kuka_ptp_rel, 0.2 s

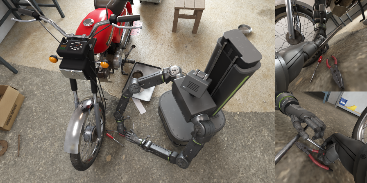R joints 82 12 -146 55 16 31 101, 552 -59 58, -27 19 -94, 57 82 0, 0, tips 15 35 91, 16 42 92, 6 38 53, -8 36 47, -19 35 43. L joints 26 25 -62 79 11 3 31, 523 -14 60, 38 -50 -78, -58 53 -62, 0, tips 54 -80 67, 19 -68 88, 4 -71 93, -11 -65 89, -26 -58 76. Torso joints 38. Base. Camera 472 393 1551, -9 -47 -88, -95 31 -7

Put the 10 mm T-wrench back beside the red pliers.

L: PTP_REL {A1 0.47, A2 1.61, A3 0.08, A4 3.60, A5 0.52, A6 -2.44, A7 0.56}
